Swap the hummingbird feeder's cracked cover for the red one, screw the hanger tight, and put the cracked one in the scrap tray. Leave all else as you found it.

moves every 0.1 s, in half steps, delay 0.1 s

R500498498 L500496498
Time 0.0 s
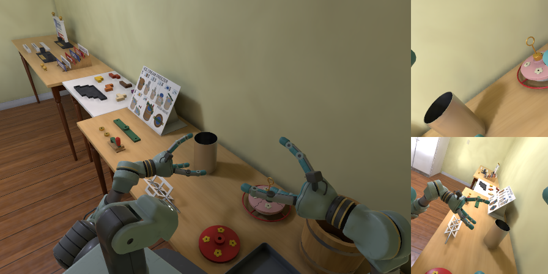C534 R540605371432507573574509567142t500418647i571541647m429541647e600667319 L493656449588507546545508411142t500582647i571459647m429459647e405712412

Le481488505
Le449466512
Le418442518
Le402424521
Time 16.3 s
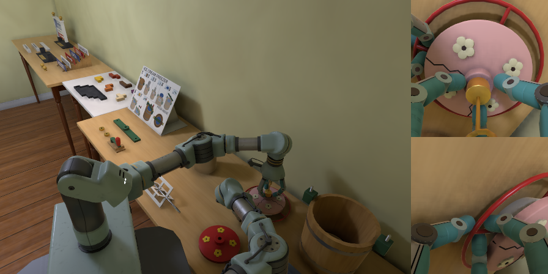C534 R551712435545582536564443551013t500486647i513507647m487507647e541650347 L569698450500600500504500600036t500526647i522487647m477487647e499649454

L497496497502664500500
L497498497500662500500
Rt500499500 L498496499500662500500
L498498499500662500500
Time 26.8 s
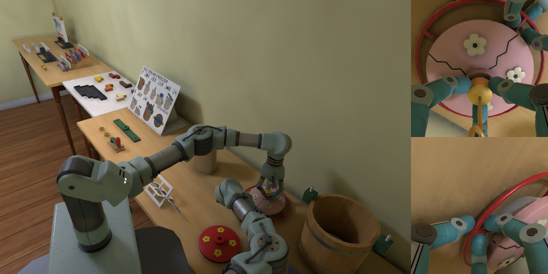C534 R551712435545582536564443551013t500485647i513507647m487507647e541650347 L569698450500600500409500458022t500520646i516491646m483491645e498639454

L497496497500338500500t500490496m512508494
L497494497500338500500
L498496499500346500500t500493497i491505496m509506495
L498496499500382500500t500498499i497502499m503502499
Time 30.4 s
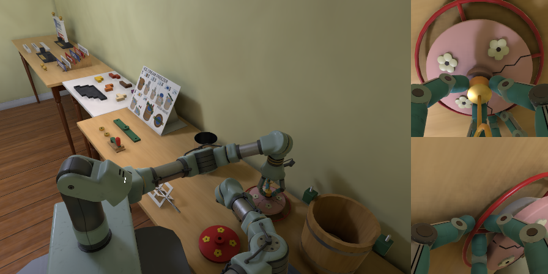C534 R551712435545582536564443551013t500486647i513507647m487507647e540650347 L569697450500600500577500436026t500521647i519489646m482490647e502660449

Lt500492497i491506496m510505496
Lt500491496i490506495m511506495
Lm510505495
L497494497500494498500t500493497i492506496m509505496
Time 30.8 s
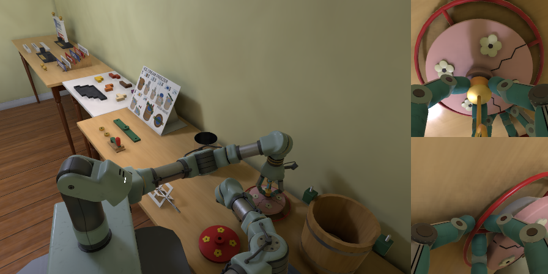C534 R551712435545582536564443551013t500486647i513507647m487507647e540650347 L569698450499600500567500426023t500519646i517490646m484491646e502661449

L497494497500456498500
L497494497500410500500
Rt500499500 L497494497500372500500
L497496497500350500500t500495498i493504497m506504497
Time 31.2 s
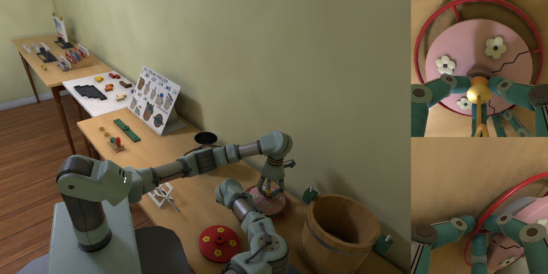C534 R551712435545582536564443551013t500486647i513507647m487507647e540650347 L569698450500600500582500443023t500519646i517490646m484490646e502660449

L497496497502342500500i494503497
L497496497502338500500i493504497
L497496497500338500500t500493498m507505497
L498496499500338500500t500493497i491505496
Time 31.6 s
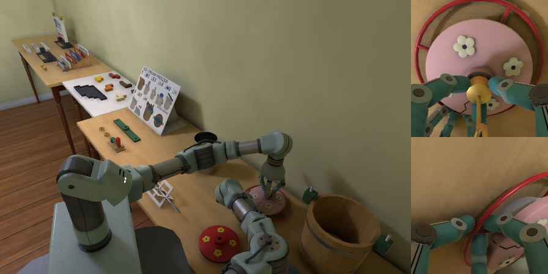C534 R551712435545582536564443551013t500486646i513507647m487507647e540650347 L569698450500600500598500519023t500520646i518490646m484490646e501656451

L498496499500338500500
L497496497500338500500t500494497i492504496
L497496497500338500500i493504497m506504497
L497496497500338500500
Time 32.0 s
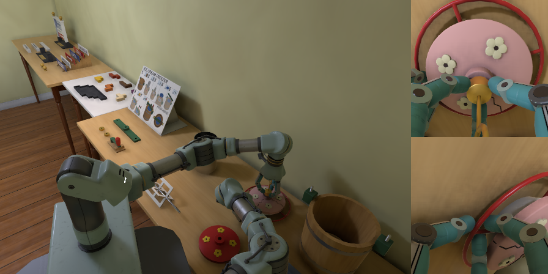C534 R551712435545582536564443551013t500486646i513507647m487507647e540650347 L569698450500600500554500584023t500520646i517490646m484491646e500652453

L497496497500338500500i492504497m507505497
Rm501501500 L497496497500336500500t500493497i492504496
L497496497500336500500t500492497i491505496m508505496
Rt500499501 L497496497500336500500
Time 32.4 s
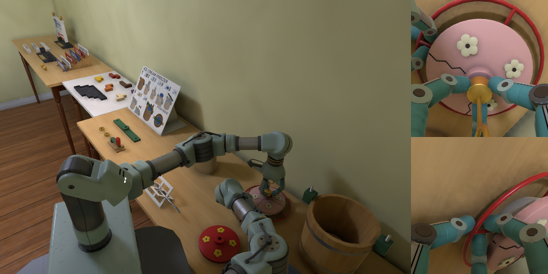C534 R551712435545582536564443551013t500486646i513507647m487507647e540650347 L569698450500600500475500597023t500520646i517490646m484491646e499648454

L497496497500338500500m508505496
Rm501500499 L497496497500338500500
L498496499500338500500
L497496497500338500500t500493497i493504496m507505496
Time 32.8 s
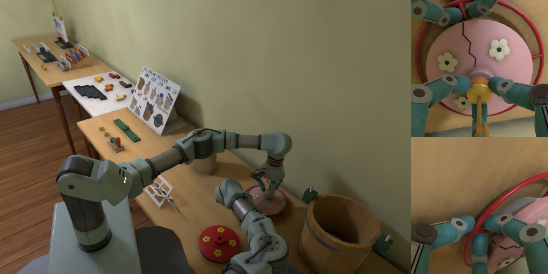C534 R551712435545582536564443551013t500486647i513507647m488508647e541650347 L569698450500600500412500547023t500520646i517490646m484491646e499644454

L498496499500338500500
L497496497500338500500
L497496497500338500500
Rm500499500 L497496497500338500500t500492497i491506496m509506496
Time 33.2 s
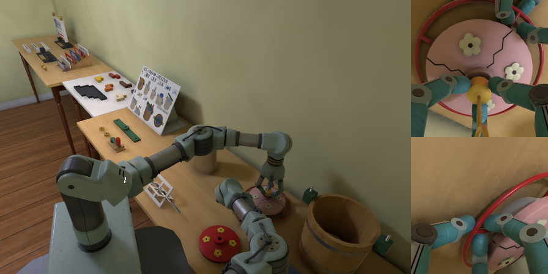C534 R551712435545582536564443551013t500486647i513507647m488508646e540650347 L569698450500600500405500468023t500520646i517490645m483491646e499640454

L497496497500338500500t500491496i490506495e505468486
L497496497500338500500m510507495
L498496499500336500500
L498496499500344500500t500494498i492505497m507505497
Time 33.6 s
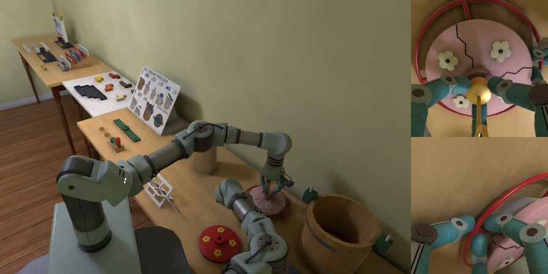C534 R551712435545582536564443551013t500486647i513507647m487507646e540650347 L569698449500600500458500409023t500519646i517490645m484491646e499635453

L498496499500380500500t500498499i497502499m502502499
L498496499502432500500t500501500i501500500m499500500
L498496499502508500500t500502500i502499500m498499500
L497496497502572500500t500503500i503498500m497498500
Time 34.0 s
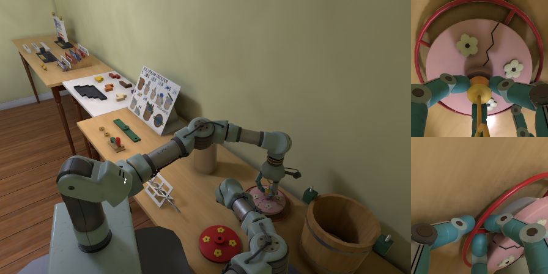C534 R551712435545582536564443551013t500486647i513507647m487507646e540650347 L569697450500600500516500401025t500521646i519490646m483490646e499631452

L497498497500620500500
Rt500498500 L498498499500642500500t500502500i501499500m498499500
L498498499500652500500t500502500m498499500
L498498499500654500500i501499500
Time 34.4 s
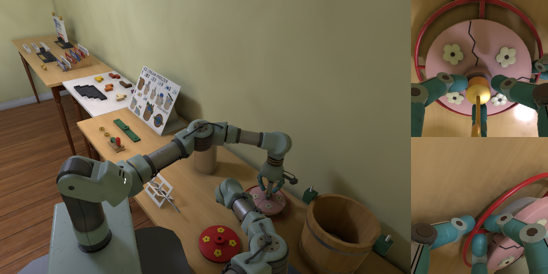C534 R551712435545582536564443551013t500485647i513507647m487507646e540650347 L569697449500600500463500407031t500524646i521488646m480488646e498634453

Rt500499500 L498496499500656500500m498499500
L497498497500658500500i501499501
L498496499500658500500e505530497
L497498497500658500500t500501500
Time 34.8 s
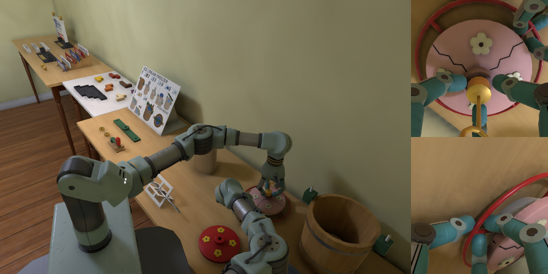C534 R551713435545582536564443551013t500485646i513507647m487507646e541650347 L569697450500600500408500461034t500525646i522487646m478487646e498639454

Rt500499501 L497496497500656500500
L497498497500656500500
Rm500500501 L500496498500656500500
L500498498500656500500
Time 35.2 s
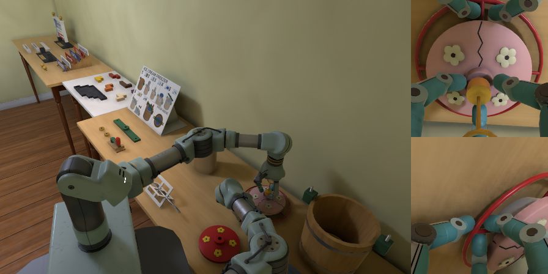C534 R551712435545582536564443551013t500485646i513507647m487507646e540650347 L569697449500600500408500538035t500526646i522487647m478487646e499643455

L500496498500658500500
Rt500499501m501500500 L497498497500658500500
L497496497500658500500
Rm501500499 L497498497500656500500t500497501i496502500m503501501
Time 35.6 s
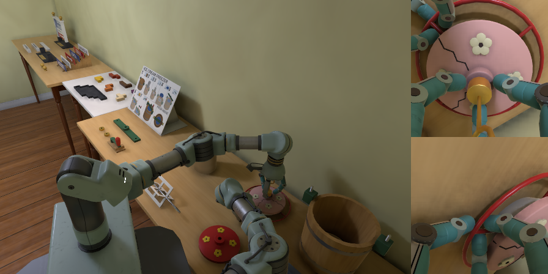C534 R551712435545582536564443551013t500486647i513507647m487507647e540650347 L569697450499600500463500593035t500526646i522487647m478487646e499647454

L498496499500656498500t500496501i495503500m503502501
L498498499500648498500t500495500m504502500
L498496499500612498500t500497499i497502499m503502499
Rt500499500 L497498497502570500500t500492497i491505496m509505496
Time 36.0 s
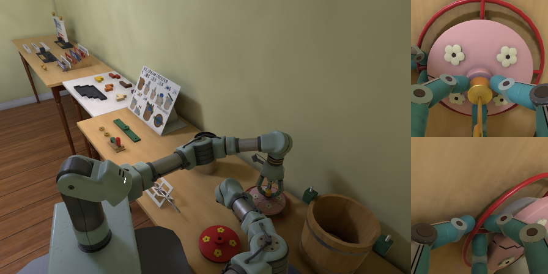C534 R551712435545582536564443551013t500486647i513507647m487507647e540650347 L569697450500600499539501592027t500521647i518489647m481489647e500651453

L497496497
Lt500493497i491505496m509505496
hold
Lt500495498i493505497
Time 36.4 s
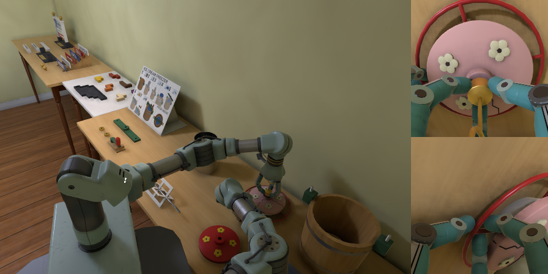C534 R551712435545582536564443551013t500485646i513507647m487507647e540650347 L569698450500600500557500582023t500519646i516490646m482490646e500653453

L497496497500494500500i494504497m508504497
L497496497500458500500
L497496497500416500500m508503497
L497496497500382500500m507503497
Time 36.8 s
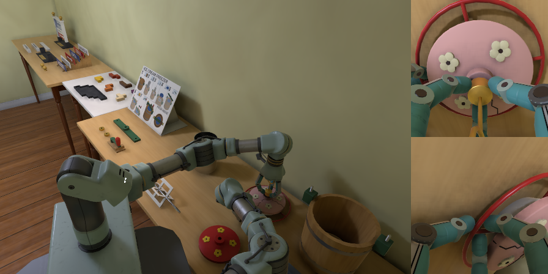C534 R551712435545582536564443551013t500485646i513507647m487507647e540650347 L569698450500600500545500589023t500520646i517491646m483490646e500652453

L498496499500362500500i493503497
L498496499500356500500m506504497
L498496499500352500500t500496498i493502497
L498496499500352500500
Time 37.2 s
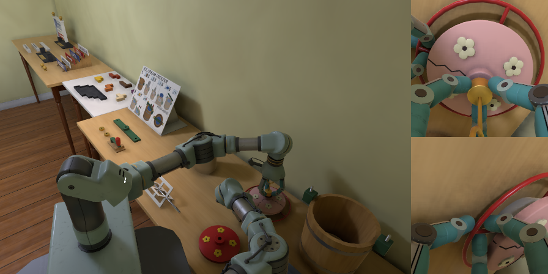C534 R551712435545582536564443551013t500485646i513507647m487507647e540650347 L569698450500600500486500599023t500520646i517491646m483490646e500649454

L498496499502350500500
L497496497502350500500
L497496497500350500500t500494498i492504497m508505497
L497496497500352500500i491504496m509505496e502468493
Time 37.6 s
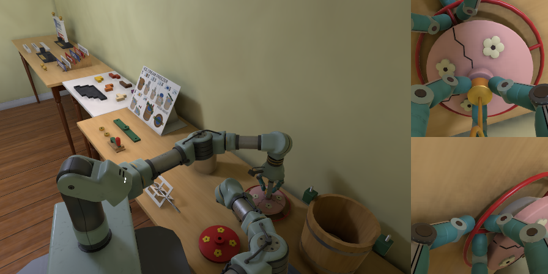C534 R551712435545582536564443551013t500485646i513507647m488507647e540650347 L569698450500600500417500555023t500520646i516491646m482490646e499645454

L497496497500352500500t500493498
Rt500500501 L497496497500352500500
L497496497500352500500t500495498i492503497m508504497
L500496498500350500500t500496498i494503497m507504497
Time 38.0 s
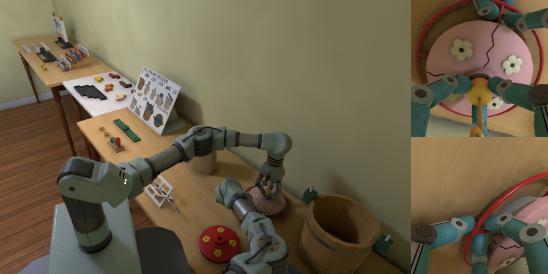C534 R551712435545582536564443551013t500486647i513507647m488507647e541651347 L569698450500600500400500493023t500519646i516491646m483490646e499641454

L500496498500350500500t500497499i495502498m505504498
Rt500499500 L498496499500350500500i496502498m505503498
L497496497502352500500t500498499
L497496497500352500500m504503498
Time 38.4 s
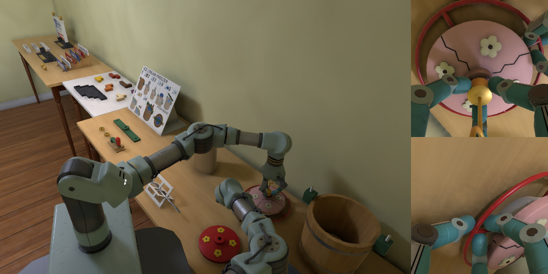C534 R551712435545582536564443551013t500486647i513507647m488507647e541651347 L569697450500600500432500426024t500519646i517490646m482490646e499637453

L497494497500358500500i496501499
L497484497500392500500i495502499
L498472499t500496499i494503498m506503498
L497462497m506503497
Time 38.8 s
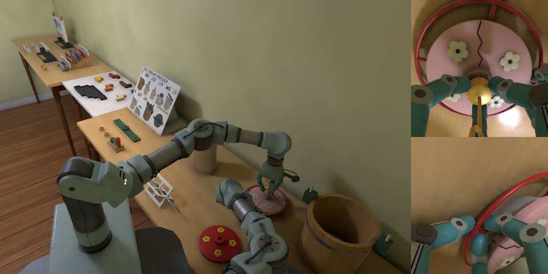C534 R551712435545582536564443551013t500486647i513507647m488507647e541651347 L569697450500600500493500400024t500520646i517490647m482490646e499633453

L497458497
L497466497t500497499i495502498m505503498
Lt500498499i496501499m503502499
Lt500499499i497501499m503501499
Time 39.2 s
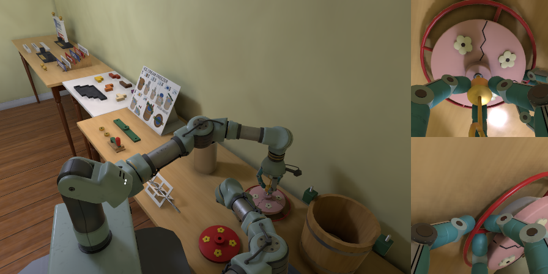C534 R551712435545582536564443551013t500486647i513507647m488507647e541651347 L569692450500600500501500400024t500520647i517490647m482490646e498630452

Li498501499m503501499
Lm502501499
Lt500498499i497501498m503502498
Lt500497499i495502498m505503498
